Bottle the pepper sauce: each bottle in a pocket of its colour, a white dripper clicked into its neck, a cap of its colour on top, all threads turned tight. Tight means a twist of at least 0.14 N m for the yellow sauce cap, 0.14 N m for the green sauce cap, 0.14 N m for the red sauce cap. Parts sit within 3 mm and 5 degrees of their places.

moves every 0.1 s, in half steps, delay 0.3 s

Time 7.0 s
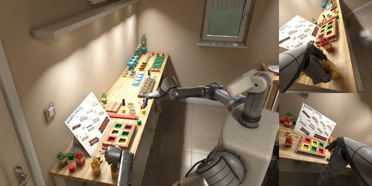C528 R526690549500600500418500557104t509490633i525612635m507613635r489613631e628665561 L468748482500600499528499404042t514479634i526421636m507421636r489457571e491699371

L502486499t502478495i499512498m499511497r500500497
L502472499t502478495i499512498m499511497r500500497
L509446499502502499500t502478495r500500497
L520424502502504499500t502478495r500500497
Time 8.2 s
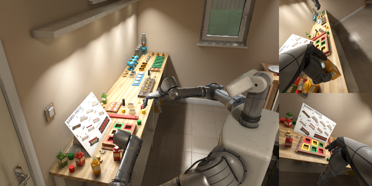C528 R526690549500600500418500557104t509490633i525612635m507613635r489613631e628665561 L490722485499600500500500400039t514477634i526422636m507422636r489455561e484688374

L518496503t501478495
L506496499t501477495
Lt501477495
Lt501477495
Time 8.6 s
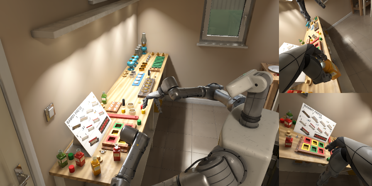C528 R526690549500600500418500557104t509490633i525612635m507613635r489613631e628665561 L499720487500600499492499400039t514477634i526423635m507422635r489453560e484688377

Lt501477494
Lt501477494 B505499498
Lt501477494 B513497496
L500498500t501478494 B522495493
Lt501478494 B530492490
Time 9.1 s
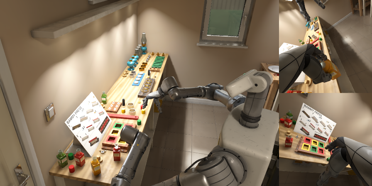C528 R526690549500600500418500557104t509490633i525612635m507613635r489613631e628665562 L499720487500600499492499400039t514477634i526423635m507422635r489453560e484688377

Lt501478494 B537490487
Lt501478495 B543489485
Lt501478495 B547488484
Lt501478495 B550487483
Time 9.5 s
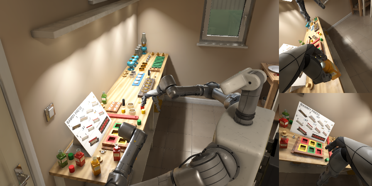C528 R522690558500600500419500559104t509490633i525612635m507613635r489613631e624665571 L494720497500600499490499400039t514477634i526423635m507422635r489453560e475688390

Lt501478495 B551487483
Lt501477495m500510497 B551487483
Lt501477495 B548488484
Lt501477495 B544489485
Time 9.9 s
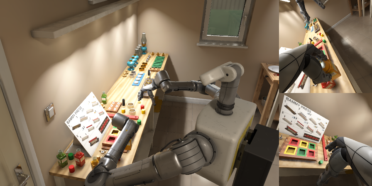C528 R517690576500600500422500562104t509490633i525612635m507613635r489613631e620665582 L486720516500600499486499401039t514477634i526423635m507422635r489453560e464688407

Lt501478494 B538490487
Lt501478494 B531492489
Lt501478494 B523494492
Lt501478495 B514496495
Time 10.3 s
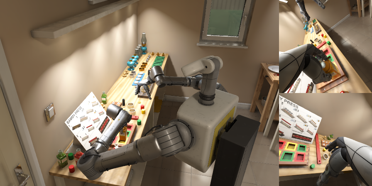C528 R511690597500600500425501566104t509490633i525612635m507613635r489613631e615665598 L477721539500600499481499402039t514477634i526423635m507422635r489453560e451688431

Lt501478495 B506499498
Lt501478495
Lt501478495
Lt501478495
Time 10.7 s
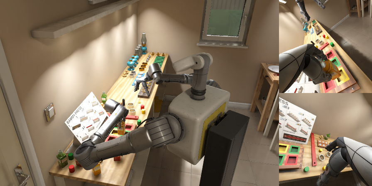C528 R509690608500600500426500568104t509490633i525612635m507613635r489613631e613665606 L474721551500600499479499402039t514477634i526423635m507422635r489453560e444688443

Lt501477495
Lt501477495
Lt501477495
Lt501478494
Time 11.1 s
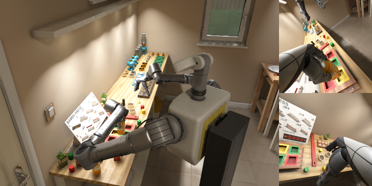C528 R509690607500600500426500568104t509490633i525612635m507613635r489613631e612665606 L474720550500600499479499402039t514477634i526423635m507422635r489453560e444688443

Lt501478494
Lt501478494
Lt500478495
L502504499t500478495
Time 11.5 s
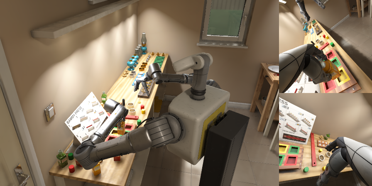C528 R509690608500600500426500568104t509490633i525612635m507613635r489613631e612665606 L474721551500600499479499402039t514477634i526423635m507422635r489453560e444688443

L502514499t500478495
L503534498t500478495
L503556498500498500500t501477495
L503570498t501477495
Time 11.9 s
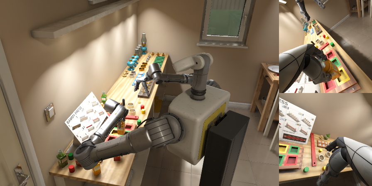C528 R509690608500600500426500568104t509490633i525612635m507613635r489613631e612665606 L474722551500600499479499402039t514477634i526423635m507422635r489453560e444689443

L503572498t501477495
L502562499t500478494
L501550497t500478494
L502532496t500478494
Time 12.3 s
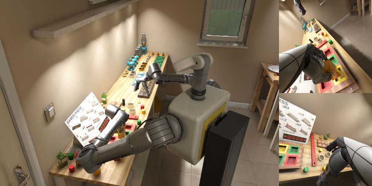C528 R509690608500600500426500568104t509490633i525612635m507613635r489613631e612665606 L474734551500600499480499402039t514477634i526423635m507422635r489453560e449696442

L501520497t500478495
L501508497t500478495
Lt500478495
L501500497t501477495
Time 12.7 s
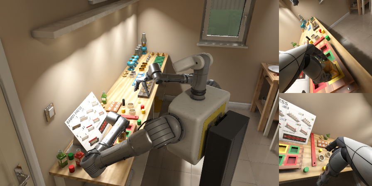C528 R509690608500600500426500568104t509490633i525612635m507613635r489613631e612665606 L474744551500600499480499402039t514477634i526423635m507422635r489453560e451700441

Lt501477495
Lt500478495i498511498
Lt500489498i499505499m500505499
Lt500501500i501500500m500500501
Li500499500m500499500
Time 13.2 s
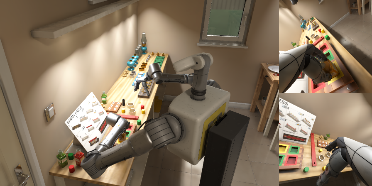C528 R509690608500600500426500568104t509490633i525612635m507613635r489613631e612665606 L474745551500600499480499402039t514478634i526423635m507423635r489453560e451700441

L501498497i500499500
Lt500500499i500499500m500499499
Lt500501500i500498500m500498500
L501488497t499505500i500495500m500494500r500501501
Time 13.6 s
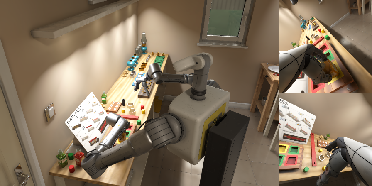C528 R509690608500600500426500568104t509490633i525612635m507613635r489613631e612665606 L474745551500600499480499402043t514480634i526421636m507421636r489453560e451700441

L501474497t499508500i500492500m500492500r500502505
L499450494t499509500i500490500m500490500r500503507
L500424488i500492500m500493500r500503507
L495410465500496500500r500501506
L489414434500490500500
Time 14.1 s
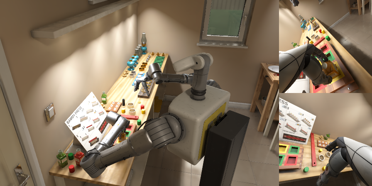C528 R509690608500600500426500568104t509490633i525612635m507613635r489613631e612665606 L474740550500600499480499402058t512487634i526413636m507413636r489455565e450698441

L484436402500482500500
L480464381500476500500r500500501
L481500382500476500500
L485534401499482498500
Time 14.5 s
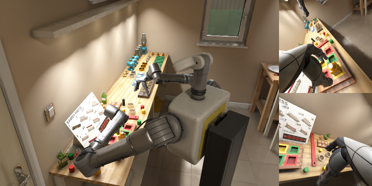C528 R509690608500600500426500568104t509490633i525612635m507613635r489613631e612665606 L472723538500600500487500401065t512490634i526409636m507409636r489456571e444691431

L491546433499490498500
L495542465
L500528488
L501512497
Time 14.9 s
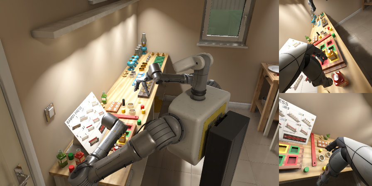C528 R509690608500600500426500568104t509490633i525612635m507613635r489613631e612665606 L468727518500600501500501400066t512490634i526409636m507409636r489457571e447693409

hold
hold
L502502496m500501500
L502514496t501496500i500504500m500504500
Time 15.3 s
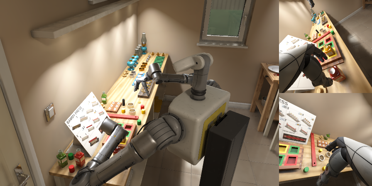C528 R509690608500600500426500568104t509490633i525612635m507613635r489613631e612665606 L468731517500600500500500400066t512490634i526409636m507409636r489457571e448695407

L503530498t501495500i500505500m500505500
L502554499t501495500m500505500
L502572499t501496500i500505500m500505500
L501564497t501496500i500505500m500506500
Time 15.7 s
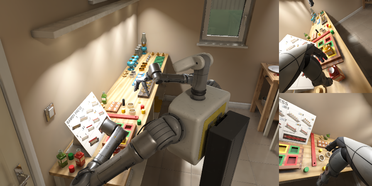C528 R509690608500600500426500568104t509490633i525612635m507613635r489613631e612665606 L468734517500600500500500400060t512488634i526412636m507412636r489457571e450696406

L502544496t501496500i500505500m500506500
L501520497t501496500i500505500m500506500
L502506499t501496500i500506500m500506500
Lt501496500i500506500m500500499
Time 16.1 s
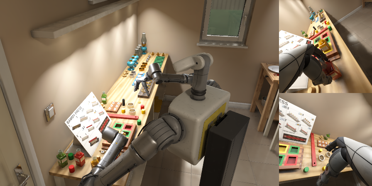C528 R509690608500600500426500568104t509490633i525612635m507613635r489613631e612665606 L468747517500600500500500400048t513483634i526418636m507419636r489457571e454702405

Lt501496501i500506500
Lt500496499i499502499m500504499
Lt501488498i499506499m499509499r500500498
Lt501481495i498510497m499512497r500500497
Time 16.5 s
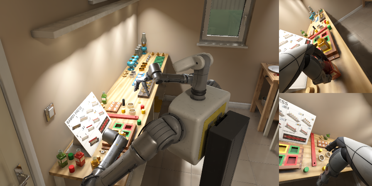C528 R509690608500600500426500568104t509490633i525612635m507613635r489613631e612665606 L468748517500600500500500400042t514479634i526422636m507420635r489457571e455702405

L501496497t501479495i499511497r500500497
L501484497t501478495i499512497m500512496r500500497
L500466500t501478495m500511497r500500497
L498436508t501478495r500500497
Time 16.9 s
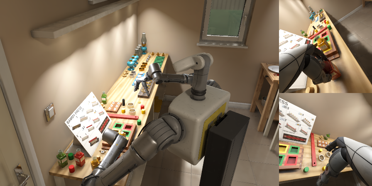C528 R509690608500600500426500568104t509490633i525612635m507613635r489613631e612665606 L468748517500600500500500400039t514478634i526423635m507423635r489457568e455702404

L494408518t501478495r500500497
L488394541500504500500t501478495r500499497
L480398562500508500500t501478495r500499497
L471416586500516500500t501478495
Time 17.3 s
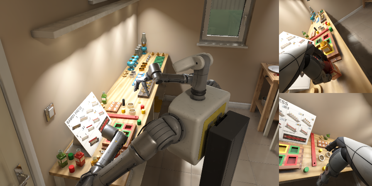C528 R509690608500600500426500568104t509490633i525612635m507613635r489613631e612665606 L468739518500600500500500400039t514478634i526423635m507423635r489456565e452700406

L466444601500522500500t501478495r500499498
L462482606500524500500t501478495i498511498
L463518600501520502500t501478495r500499499
L471550579503514501500t501478495r500498499
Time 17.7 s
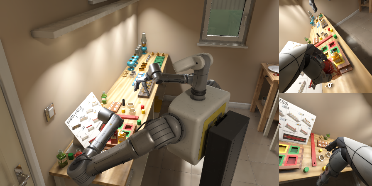C528 R509690608500600500426500568104t509490633i525612635m507613635r489613631e612665606 L462720536500600499489499401039t514478634i526424635m507423635r489455562e441686426

L479566553t501478495
L490560525503502501500t501478495
L497542507t501478495
L501522497501500502500t501478495
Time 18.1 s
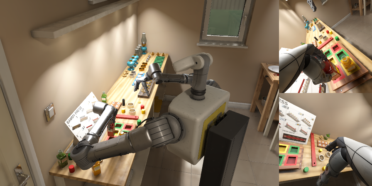C528 R509690608500600500426500568104t509490633i525612635m507613635r489613631e612665606 L456728554501600499479499402039t514478634i526423635m507423635r489453560e442686442

Lt501478495
L501498497t501478495m499511496
Lt501478495
L502498499t501478495
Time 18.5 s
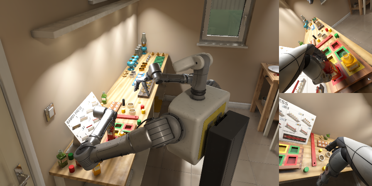C528 R509690608500600500426500568104t509490633i525612635m507613635r489613631e612665606 L455734555500600500478500402039t514478634i526423636m507423635r489453560e444689443

L500504500t501478495
L498512501t500478495
L500526500t500478495
L502536499t500478495
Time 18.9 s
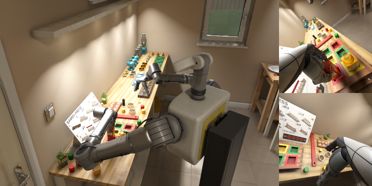C528 R509690608500600500426500568104t509490633i525612635m507613635r489613631e612665606 L455734555500600500478500402039t514478634i525423635m506424635r489453560e444689443

L502536499t500478495
L501528497t500478495
L501518497t500478495
L501512497t500478495
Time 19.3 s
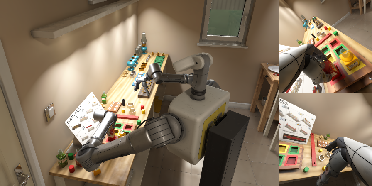C528 R509690608500600500426500568104t509490633i525612635m507613635r489613631e612665606 L455741555500600499478499402039t514479634i525424635m506424635r489453560e446691444

Lt500478495
Lt500478495m500511497
Lt499478495
Lt499478495
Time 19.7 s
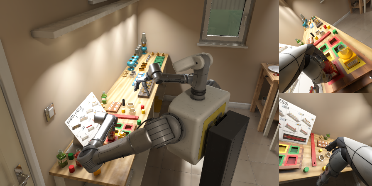C528 R509690608500600500426500568104t509490633i525612635m507613635r489613631e612665606 L455745556500600500478500402039t514479634i525424635m506424635r489453560e447693444

L501502497t499483497i499508499m500508498
L501500497t500494499i500503499m500503499
Lt500501500i500499500m499500500
Lm500499500
Li500499500m500499500
L501498497t500501500i500499500m500499500
L501496497t500502500i500497500m500497500
L502484499t499506500i500492500m500492500r500502503
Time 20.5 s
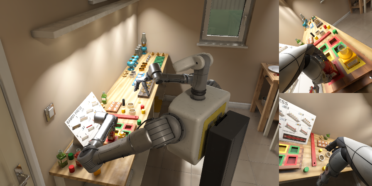C528 R509690608500600500426500568104t509490633i525612635m507613635r489613631e612665606 L455745556500600500478500402043t513481634i526422636m507422635r489453560e447694444

L501470497t499508500i500490500m500490500r500503507
L499446494t499509500i500490500m500489500r500503507
L498426485500498500500t499505500r500502507
L494418459500494500500t500502500
L486424429500490500500m500499500r500500503
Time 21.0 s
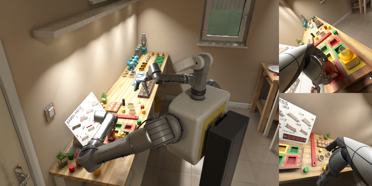C528 R509690608500600500426500568104t509490633i525612635m507613635r489613631e612665606 L455741555500600500478500402058t512487634i526413636m507413635r489456565e446691443

L479442405500478500500
L475458391499466498500r500500501
L475478384499456498500r500500501
L475492384499450498500
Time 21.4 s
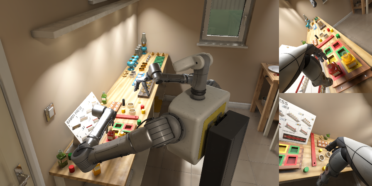C528 R509690608500600500426500568104t509490633i525612635m507613635r489613631e612665606 L453727548499600500482500402066t512491634i526409636m507408635r489457570e442686436

L475502384499446498500
L474506386500448500500
L474514386500452500500
L475522384497458499500
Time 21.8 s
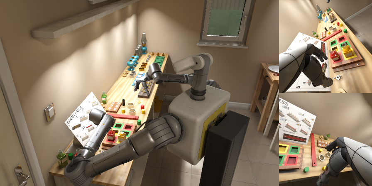C528 R509690608500600500426500568104t509490633i525612635m507613635r489613631e612665606 L447721522500600501517501402066t512490634i526409636m507408635r489457571e444687407

L478530396497470499500
L482536415498482501500
L489536444
L495528473498496501500
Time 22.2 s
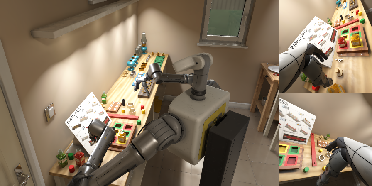C528 R509690608500600500426500568104t509490633i525612635m507613635r489613631e612665606 L441724499500600501548501412066t512490634i526409636m507408635r489457571e452687385

L498516489
L501506497
hold
hold
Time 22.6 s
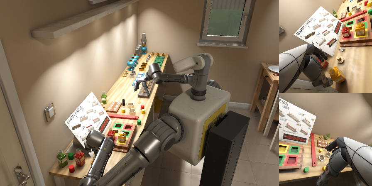C528 R509690608500600500426500568104t509490633i525612635m507613635r489613631e612665606 L438731489500600500553500415066t512490634i526409636m507408635r489457571e456687378

hold
hold
L503498501
L504498502
hold
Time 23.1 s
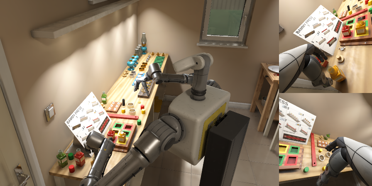C528 R509690608500600500426500568104t509490633i525612635m507613635r489613631e612665606 L438731488500600500553500415066t512490634i526409636m507408635r489457571e456687378

hold
hold
L502514496t501497500i500503500m500504500
L502532496500502500500t501495500i500505500m500505500
L502556499m500505500
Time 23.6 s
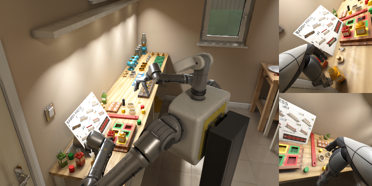C528 R509690608500600500426500568104t509490633i525612635m507613635r489613631e612665606 L439731489500600500553500415066t512490634i526409636m507408635r489457571e456687378

L502572499t501496500i500505500m500505500
L503564498t501496500i500505500m500505500
L502542499t501496500i500505500m500505500
L501520497t501496500i500506500m500505500
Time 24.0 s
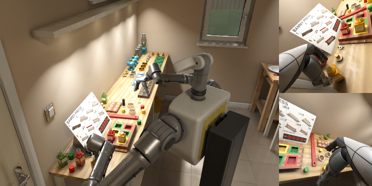C528 R509690608500600500426500568104t509490633i525612635m507613635r489613631e612665606 L439740489500600500552500415057t513486634i526413636m507413635r489457571e460693378

Lt501496500i500506500m500505500
Lt501496500i500506500m500505500
Lt501496500i500501500m500505500
Lt499500500i500502500m500501500
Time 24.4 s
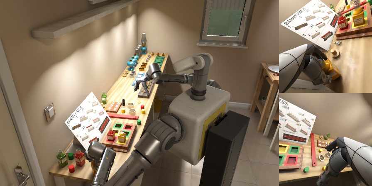C528 R509690608500600500426500568104t509490633i525612635m507613635r489613631e612665606 L439748488500600500552500415046t513481634i526420636m507419635r489457571e462696378

Lt500492499i499505499m500504499r500500499
Lt501484497i499510498m500507497r500500497
L502496499t502478495i499512497m500510496
L503484501t501479495r500500497
L504466502t502478495i499513497m499511497r500500497
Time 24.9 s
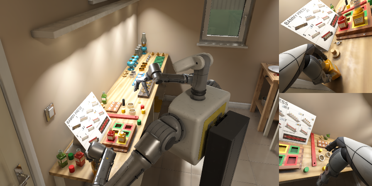C528 R509690608500600500426500568104t509490633i525612635m507613635r489613631e612665606 L439748488500600500552500415040t514479634i526423636m507423635r489457570e462696378

L503436508t501478495r500500497e469468507
L504410518t501478495r500500497
L510396539500498500500t502478495r500499497
L516394560500494500500t502478495m500510497r500499497
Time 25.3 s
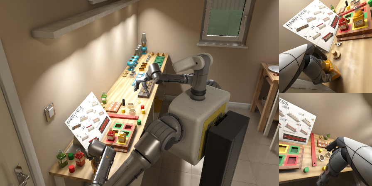C528 R509690608500600500426500568104t509490633i525612635m507613635r489613631e612665606 L439744489500600500553500415039t514478634i526424635m507423635r489457567e461695379

L522400581500486500500t502478495r500499497
L525412593499480498500t502478495
L527424604499472498500t502478495i498512497r500499498
L527436608500466500500t502478495
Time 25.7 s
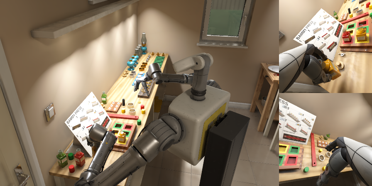C528 R509690608500600500426500568104t509490633i525612635m507613635r489613631e612665606 L441721501500600500557500418039t514478634i526424635m507423635r489455562e450690393

L530446613501460502500t502478495r500498499
L531456615501458502500t502478495
L531466618500456500500t502478495e520492676
L531476618500454500500t502478495e533484668
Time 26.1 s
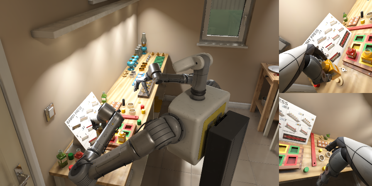C528 R509690608500600500426500568104t509490633i525612635m507613635r489613631e612665606 L447707524501600500575500434039t514478634i526424635m507423635r489454560e445693428

L530484620500456500500t502478495e534464653
L530494620501462502500t502478495e527442634
L527518612501470502500t502478495e532450612
L524546603501478502500t502478495e548478593
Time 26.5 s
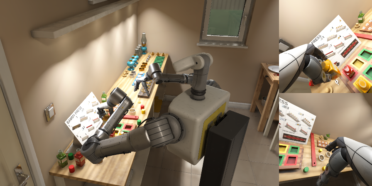C528 R509690608500600500426500568104t509490633i525612635m507613635r489613631e612665606 L453702546501600500591499458039t514478634i526424635m507423635r489453560e449691455

L518578578503488501500t502478495e550510558
L513598551t501478495e541528529
L504608521t501478495e530538503
L499600503t501478495e521538492
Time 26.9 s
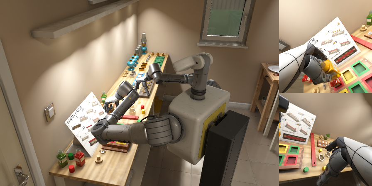C528 R509690608500600500426500568104t509490633i525612635m507613635r489613631e612665606 L459711571500600499598500478039t514478634i526424635m507423635r489453560e460683483

L499576494t501478495e514530489
L499548494t501478495e510520494
L500522496t501478495e505510497
Lt501478495e501502502
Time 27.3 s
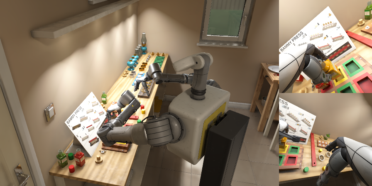C528 R509690608500600500426500568104t509490633i525612635m507613635r489613631e612665606 L460731575500600500598500478039t514478634i526424635m507423635r489453560e465690482

Lt501478495
Lt501478495
Lt501478495
Lt501478495
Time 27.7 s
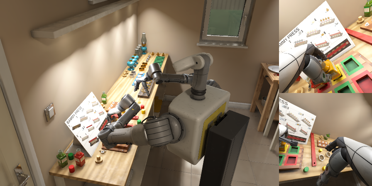C528 R509690608500600500426500568104t509490633i525612635m507613635r489613631e612665606 L460734575500600500598500478039t514478634i526424635m507423635r489453560e465691482

L500496496t501478495
L499496494t501478495
Lt501478495
Lt501478495
Lt501478495
Lt501478495
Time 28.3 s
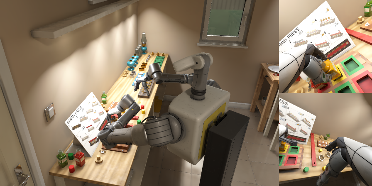C528 R509690608500600500426500568104t509490633i525612635m507613635r489613631e612665606 L460734574500600500597500478039t514478634i526424635m507423635r489453560e465691481

L500500496500498500500t501478495
L500508496t501478495
L500520496500498500500t501478495
L500532496t501478495
L500536496t501478495
